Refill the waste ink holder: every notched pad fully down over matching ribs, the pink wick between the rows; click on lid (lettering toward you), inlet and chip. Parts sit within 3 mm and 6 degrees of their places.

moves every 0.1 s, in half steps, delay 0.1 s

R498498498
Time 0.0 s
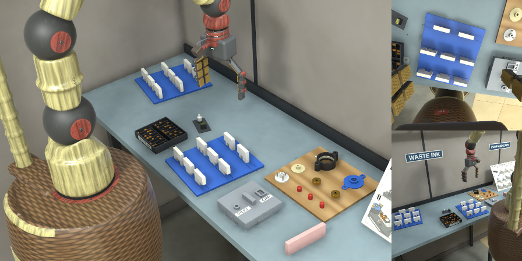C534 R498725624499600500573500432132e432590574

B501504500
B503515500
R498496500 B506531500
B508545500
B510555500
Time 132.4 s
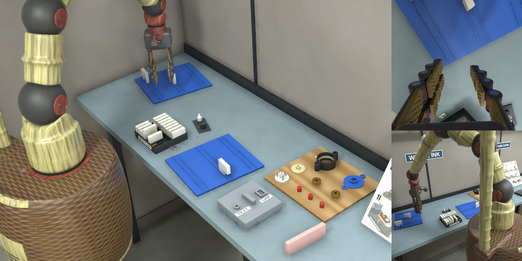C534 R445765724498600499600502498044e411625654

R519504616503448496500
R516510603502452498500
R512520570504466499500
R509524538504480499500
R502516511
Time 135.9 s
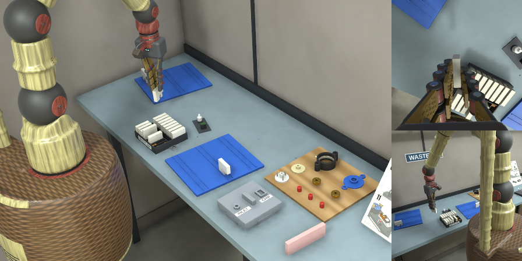C534 R441757692500600502588501453011e405610632

R484500366498550502500
R483506372498548502500
R485512385498546502500
R490522420498532500500
R495526454498518500500
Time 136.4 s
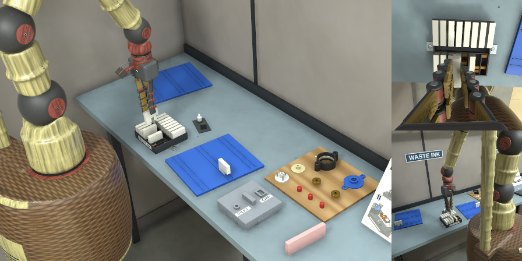C534 R437759661499600501562502421011e400604614

R500518482498508500500
R501506494
hold
hold
hold
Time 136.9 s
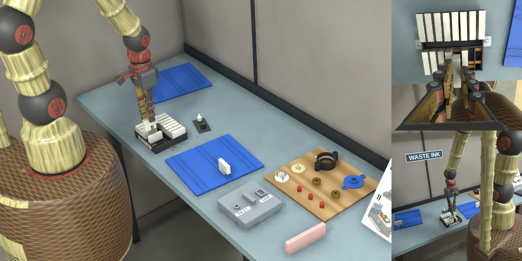C534 R437762658500600501557501418011e401605614

R501512496502500502500
R503526496504498503500
R501532496504498503500
R500526498
R498522498
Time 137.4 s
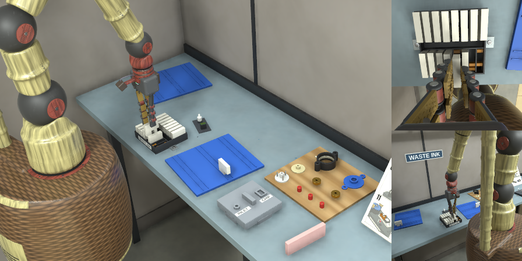C534 R437767657498600502558503418011e404607616

R500520498
R500516498
R500514498
R498512498
R500514498
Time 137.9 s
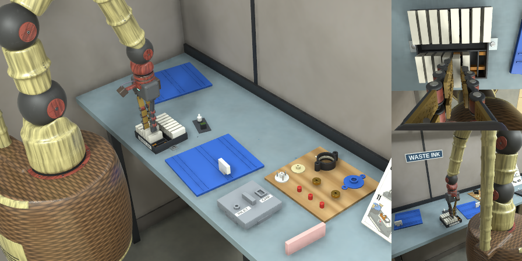C534 R437772657498600502558503419011e406610619

R500516498
R501516496
hold
hold
R499510496
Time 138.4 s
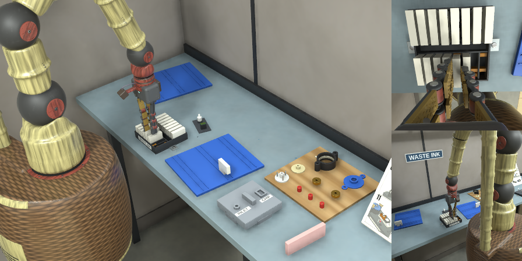C534 R437774658498600502558503419011e408611621

R501512496
R501514496
R501516496
hold
hold
R501506496502500500510
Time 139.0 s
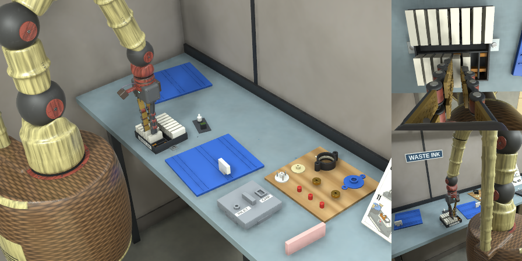C534 R437774658498600502558503419011e408611621

R499496496502500500509
R499492496
hold
R499492496
R499492496
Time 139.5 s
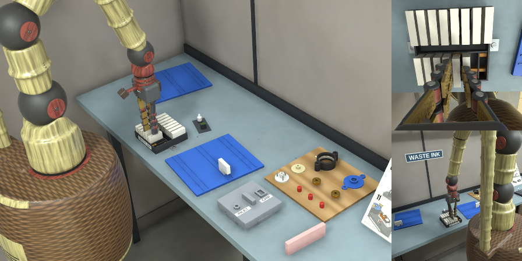C534 R437774657498600503558503418020e407611620

R500492498
R500492498
R503486495
R506482489
R510490482
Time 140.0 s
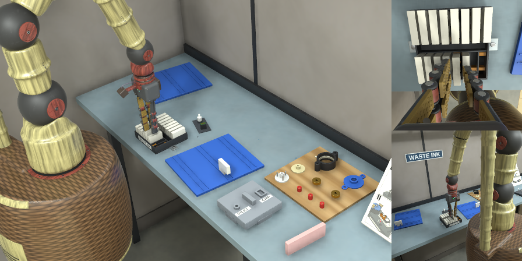C534 R437772657498600503558503419020e406610619

R513502478
R509514484
R506518493
R501518496
R500514498
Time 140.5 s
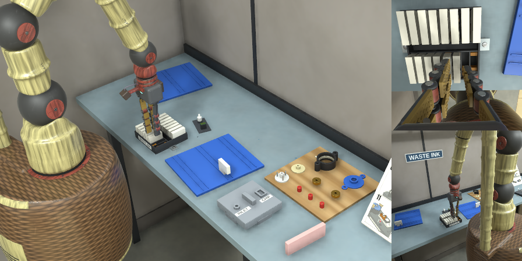C534 R440773654498600503558504419020e408610618

R500508498
R500510498
hold
hold
R501512496
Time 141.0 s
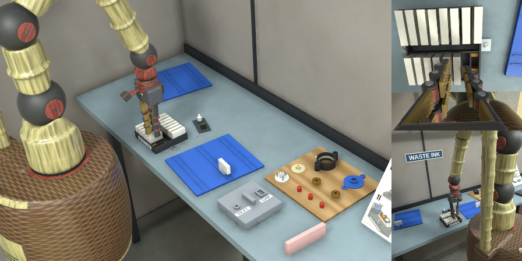C534 R439774654497600503558504419020e409611619

R501514496
R501516496
R501518496
R501520496
hold
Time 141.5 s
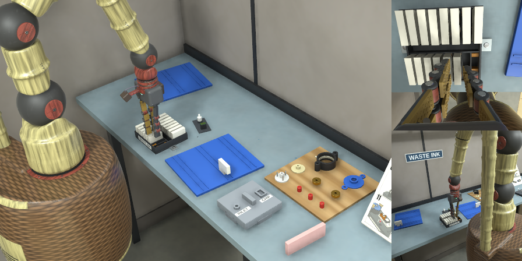C534 R439774654497600504558505419020e409611619

hold
R501498494496500497524
R506478491496496497500
R520458480496480497500
R539446461499462496500
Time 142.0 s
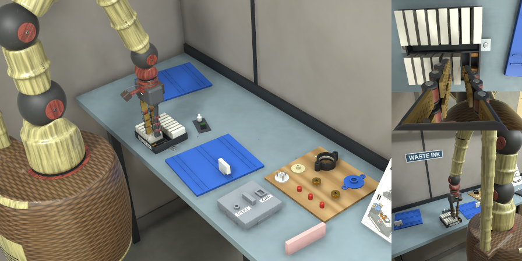C534 R440773654497600503559504419020e409611618

R564458437498446498500
R585474423498436498500
R598490418496430497500
R601496416496428497500
R601498414496430497500
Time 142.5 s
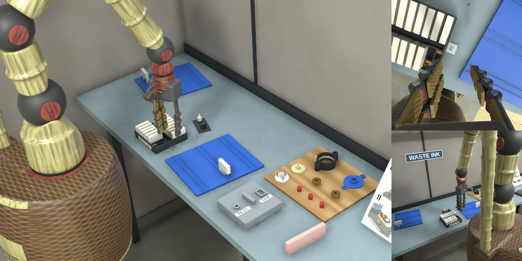C534 R454765642497600502586503448044e411607609

R600498412499430496500
R600498412499430496500
R597498414499428496500
R594502421497430495500
R581510431499434496500
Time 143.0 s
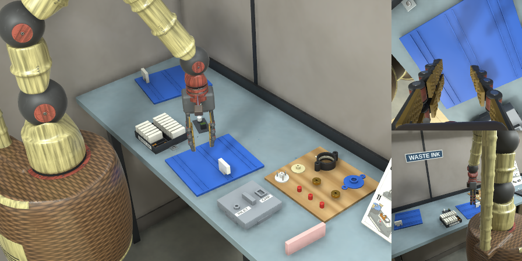C534 R481765619498600501599502514044e424611601

R557518452499450496500
R530522471498470498500
R510514490498486498500
hold
hold
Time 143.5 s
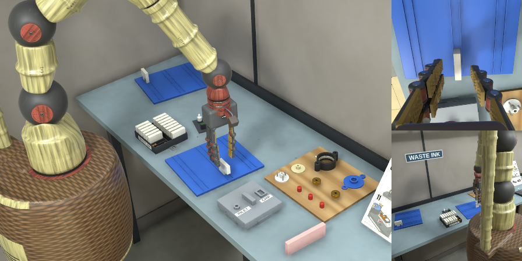C534 R494770608499600501587501549044e434616597

hold
R498498500
hold
hold
R495498503
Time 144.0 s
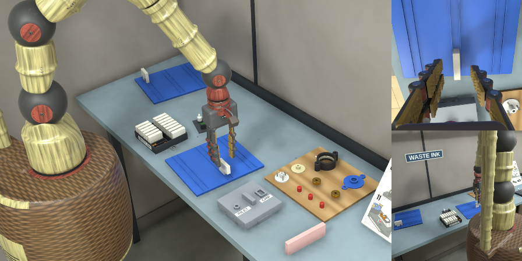C534 R495770608500600501587500549044e434616597

hold
hold
hold
R498508500500500500463
R498520502
R496524501
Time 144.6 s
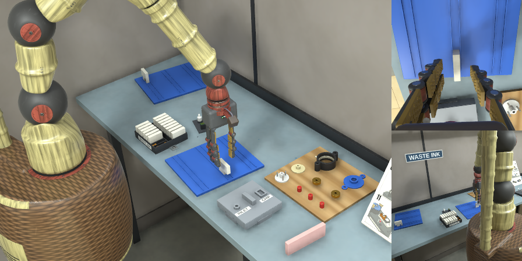C534 R494771609500600500587500549044e434616598

R498518500
R496510499
hold
hold
hold
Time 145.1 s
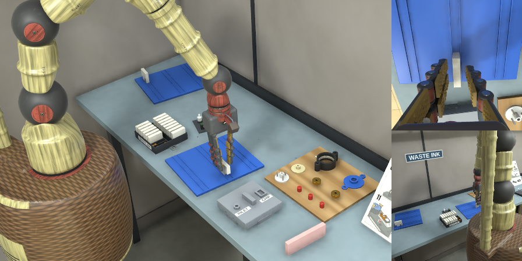C534 R494775609499600500587500549024e437619598

hold
hold
hold
R498474500
R496452501498506498504
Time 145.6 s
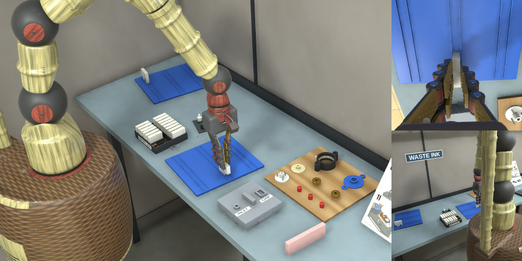C534 R494775609499600500587500549011e437619598

R489426506498520498500
R474420517500538500500
R449428541502554502500
R424450562502566502500
R405474577502570502500
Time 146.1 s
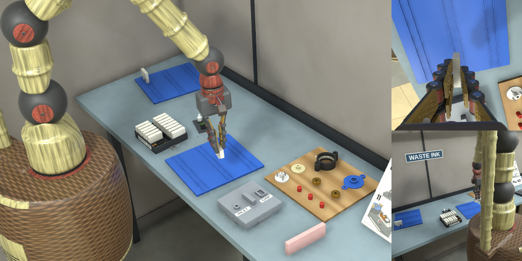C534 R490760612501600500596499527011e424609598

R398488581502572502500
R395498583502570502500
R395500583502570502500
R395500583504570503500
R395500583504572501500
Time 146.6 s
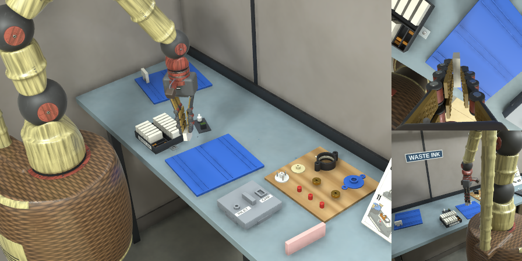C534 R465757632501600499595499467011e408604603

R402506578504570503500
R412514570504566503500
R439524549504550503500
R464528525504532503500
R486520507
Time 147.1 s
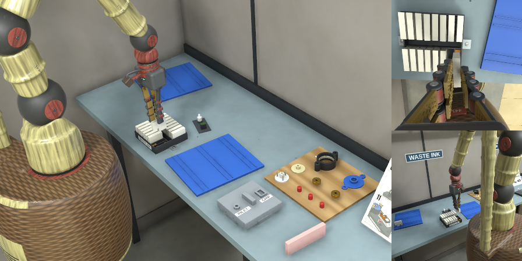C534 R443760650501600499563499422011e400604609

R496508499
hold
hold
hold
hold
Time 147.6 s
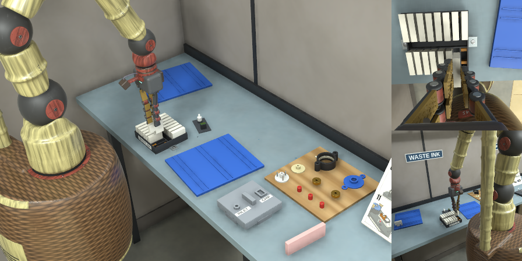C534 R442762651500600500558501418011e402605611

hold
R503498496
hold
R501496496500502500500
hold
hold
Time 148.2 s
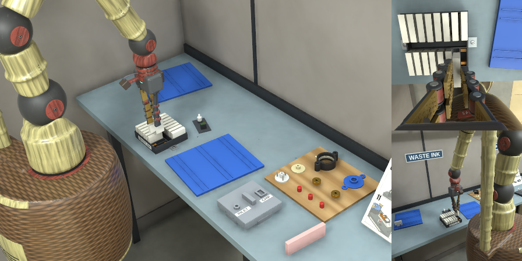C534 R442763651500600500558500418011e402605611

hold
R500512500
R500524500498500500500
R498530500
R500528498
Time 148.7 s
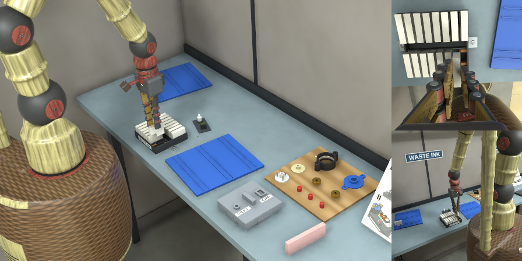C534 R442765651500600499557500418011e404606613

R499524496
R499520496
R498516498
R500514498
R500512498
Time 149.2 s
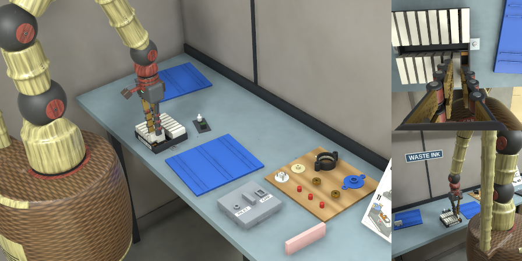C534 R442772651500600499557499418011e407610617

R500512498
R500512498
R500512498
R500508498
R500508498
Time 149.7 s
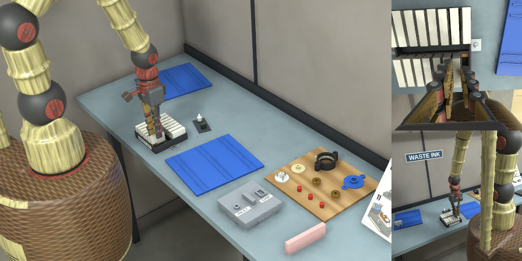C534 R442774651500600499557500418011e409611619

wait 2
R500502498500500498533
R500496498
R500494498
R500492498
R500492498
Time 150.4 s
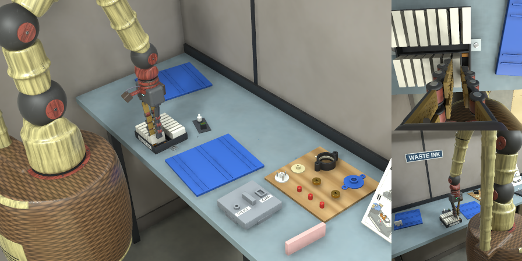C534 R442774651500600499557500418013e409611618

R501492496
R501492496
hold
R498492498
R498486500500498500500
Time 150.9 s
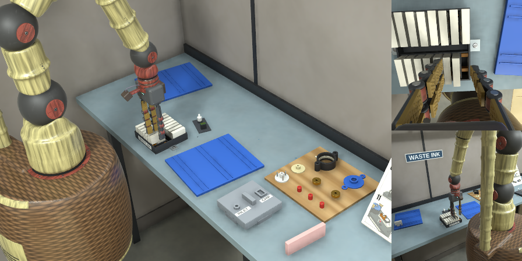C534 R442773651500600500557499418044e408610617

R498472510500494500500
R495462525500490500500
R490464561500478500500
R482474596500466500500
R479486622500456502500
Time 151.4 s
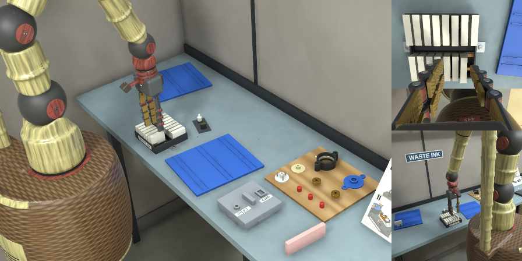C534 R441768655501600499561499421044e404608617

R478494630500452502500
R477496632502452500500
R476496630502452500500
R476496628504450501500
R476498628504450503500
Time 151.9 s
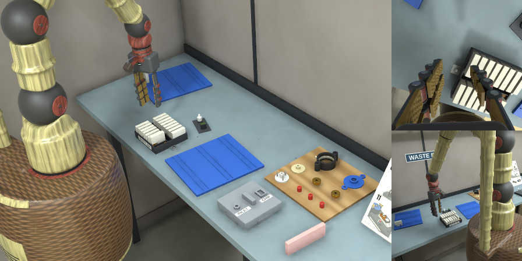C534 R435765689501600498589498454044e404613634

R478496630504450503500
R477496632502452500500
R477496632502452500500
R478498630502452500500
R480496629504450501500
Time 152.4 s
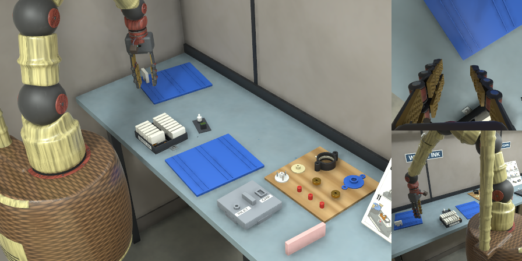C534 R429765723501600499600499495044e403622653

R480498629504450501500
R479502622502454500500
R480510608502460500500
R487520575502472500500
R494524542504482501500
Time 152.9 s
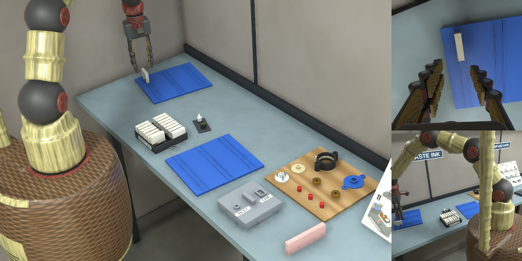C534 R424767754500600499594500535044e401637671

R499516514
hold
hold
hold
hold
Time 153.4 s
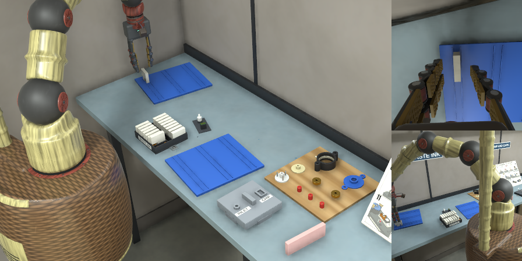C534 R423770760500600500591500542044e401641675

R500508498500500500463
R501518496
R499524496
R501520496
hold
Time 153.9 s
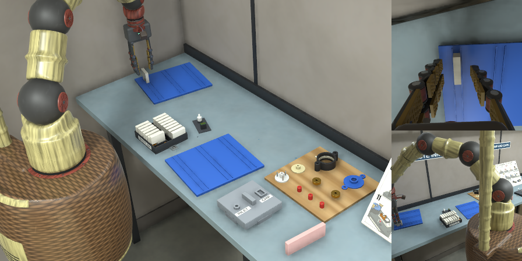C534 R423773760500600500591500542044e402643676

R501500496
hold
hold
hold
hold
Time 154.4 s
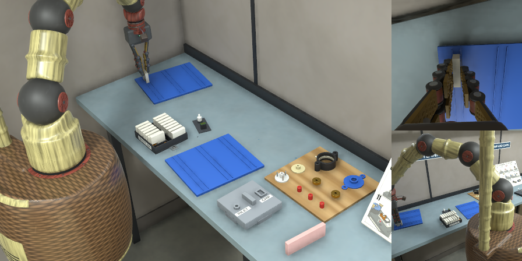C534 R423776760500600500591500542012e402644676

hold
R498496498500500500504
R498494498
R501476496
R501454494500502500500
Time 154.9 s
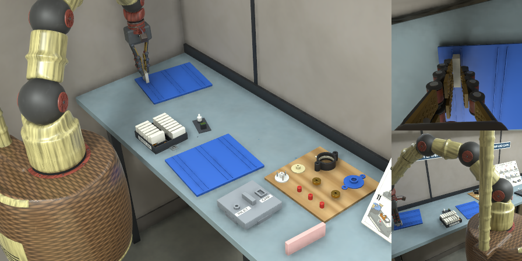C534 R423776760500600500591500542011e402644676

R502428488500508500500
R503418474500516500500
R510426443500526500500
R516448409500534500500
R521472386500540502500
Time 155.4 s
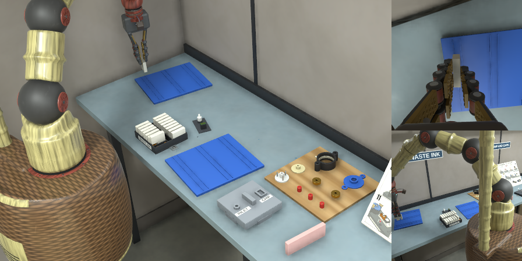C534 R424760755500600500594500533011e401633668

R523484378500542502500
R523496376498544502500
R523498376498544500500
R524498374496542499500
R524496374498542500500
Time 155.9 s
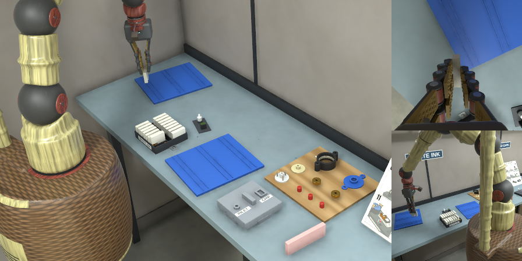C534 R430757726500600501600500497011e402619650

R524498374498542502500
R524498374498544502500
R523498376498542500500
R524498374498542500500
R524498374498542500500
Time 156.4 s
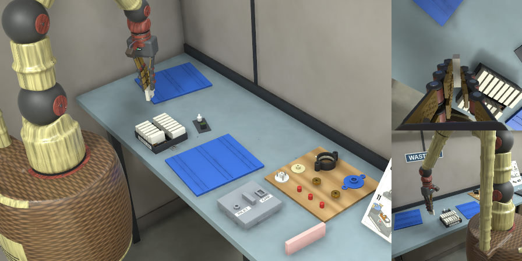C534 R435757695499600501592501460011e402610631

R524498374498542500500
R524498374498542500500
R525498377498542500500
R524504384498540500500
R521512398498534500500
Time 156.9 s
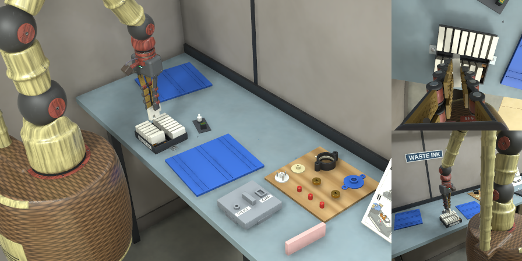C534 R441757664499600501571501430011e401604614

R515522427498522500500
R508526459498512500500
R503520484
hold
hold
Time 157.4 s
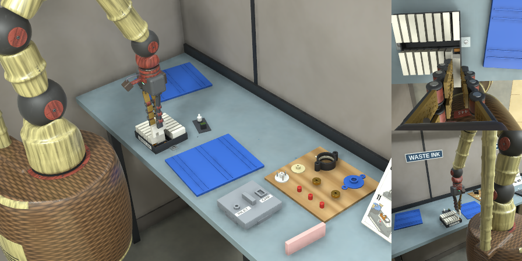C534 R444762648499600501557501418011e403605610

hold
hold
hold
R500510498
R498522498
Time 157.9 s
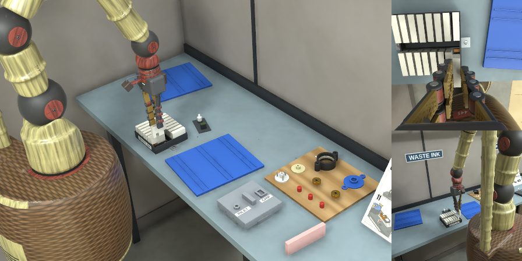C534 R444762648500600501558501418011e402605610

R498530498
R498528498
R499524496
R500520498
R500516498
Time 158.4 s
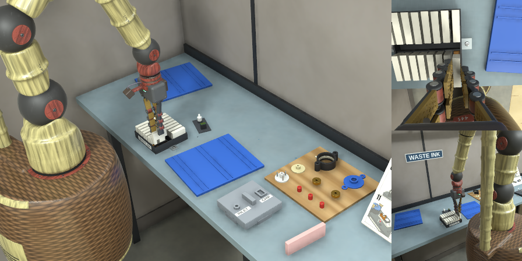C534 R444769648499600500558501418011e407608613

R500514498
R500512498
R498512498
R498514498500502500500
R498514498
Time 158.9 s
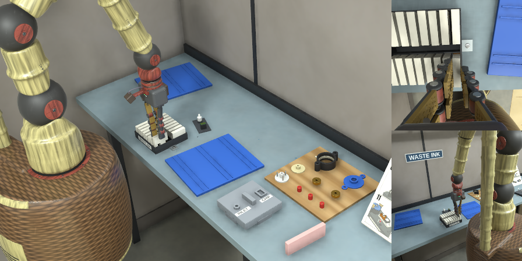C534 R444773648499600501558501418011e409610616

R498512498
hold
hold
R498502498500500500510
R498496498500500500509
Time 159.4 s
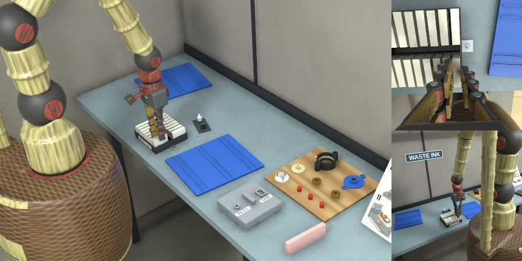C534 R444774648499600501557501418011e410611616

R498494498
R498492498
hold
R498492498
R500492498
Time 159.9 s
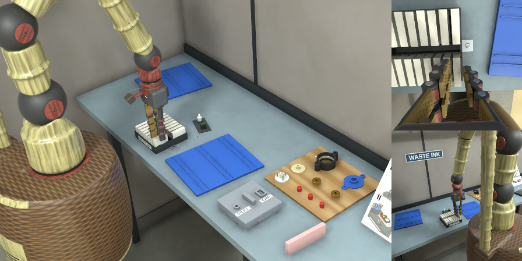C534 R444774648499600501557501418020e410611616

R500490498
R503486495
R504480489
R510488482
R513500478
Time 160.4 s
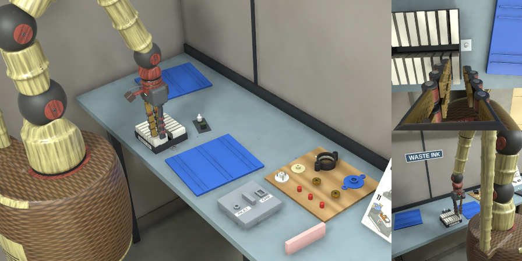C534 R444771647499600501557501418020e408609614

R509514484
R506518493
R500518498
R500512500
R498508498
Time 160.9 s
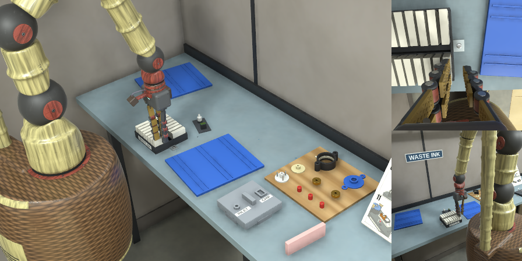C534 R446774645499600501557501418020e411611614

R500510498
hold
hold
R501490496498500500524
R506470491
